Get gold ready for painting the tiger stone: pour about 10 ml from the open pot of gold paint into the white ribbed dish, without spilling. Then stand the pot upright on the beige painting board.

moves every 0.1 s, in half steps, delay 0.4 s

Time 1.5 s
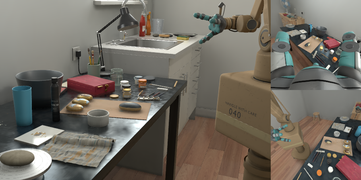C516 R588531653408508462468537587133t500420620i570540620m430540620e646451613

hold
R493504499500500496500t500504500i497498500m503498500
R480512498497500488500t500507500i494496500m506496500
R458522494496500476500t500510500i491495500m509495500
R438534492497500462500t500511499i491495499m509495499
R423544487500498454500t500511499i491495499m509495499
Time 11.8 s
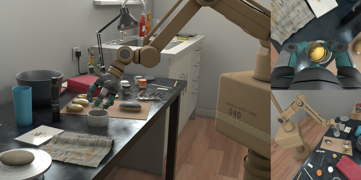C516 R466601551453580463484534593042t500470619i527516618m472516619e570493576

hold
R502498499492500501500
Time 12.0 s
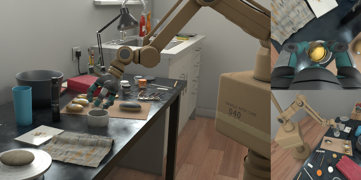C516 R466601551453580463484534593042t500470619i527516618m472516619e570493576

R502498499483500501500
R502500504476500499500
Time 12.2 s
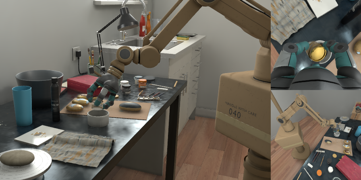C516 R466601551453580463484534593042t500470619i527516618m472516619e570493576

R500500504469500498500
R500500504465500500500
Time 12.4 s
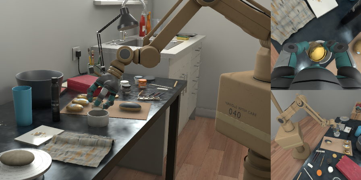C516 R466601551453580463484534593042t500470619i527516618m472516619e570493576

R500500504461500499500
R500500504461500499500
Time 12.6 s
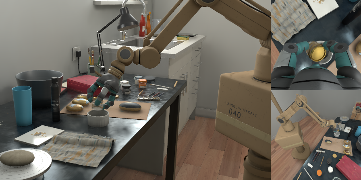C516 R466601551453578458484539591042t500470619i527516618m472516619e570494577

R501500506462500499500
R500496504465500500500
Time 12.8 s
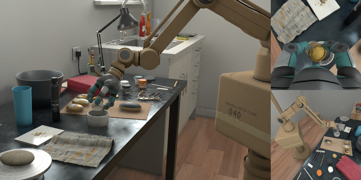C516 R466601551453573450485549586042t500470619i527516618m472516619e569496579

R501496506468500501500
R502498504476500499500
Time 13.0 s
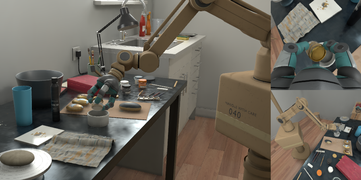C516 R466601551453565440485561578042t500470619i527516618m472516619e567499582

R502498504483500501500
hold
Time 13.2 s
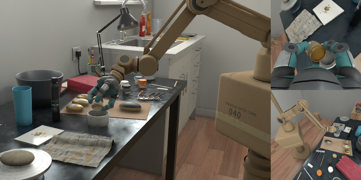C516 R466601552453556432485571569042t500470619i527516618m472516619e566503585

R500498500497498499500
hold
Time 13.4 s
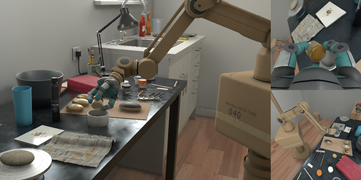C516 R466601552453547426485579560042t500470619i527516618m472516619e565506587

R500500500500500500500
hold
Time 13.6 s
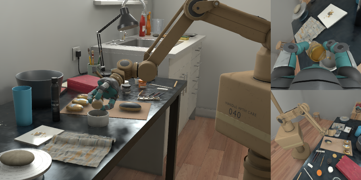C516 R466600553453542423485583554042t500470619i527516618m472516619e564508588

hold
hold
